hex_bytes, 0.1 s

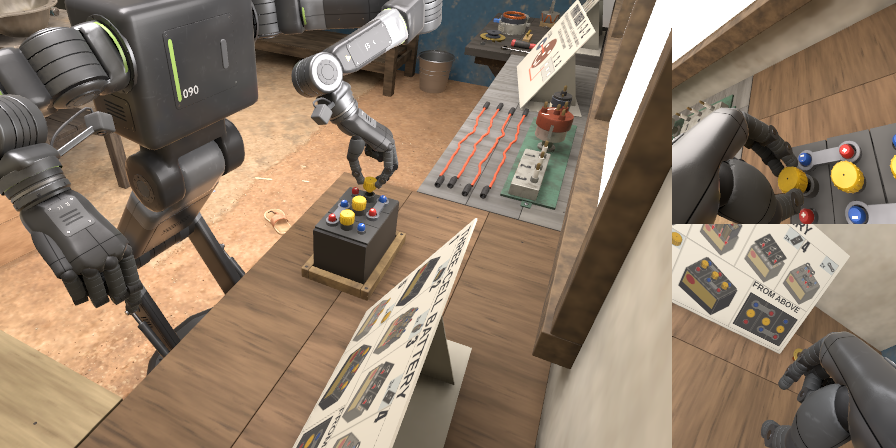R -259 433 422, 0 100 0, 81 0 -59, 20, tips 15 22 124, 15 72 126, 6 44 74, -10 41 66, -21 39 59. L 75 505 811, 0 100 0, -100 0 9, 18, tips 15 -30 124, 23 -63 125, 6 -63 125, -11 -43 56, -22 -42 51. Base. Camera 671, 1 61 80, 100 -2 0

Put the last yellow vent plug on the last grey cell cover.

800800800800800800CA48008008008008008008008008008008008008008008007FF80081A800800800F5A800800800800800800800800800800800800800800800800800800
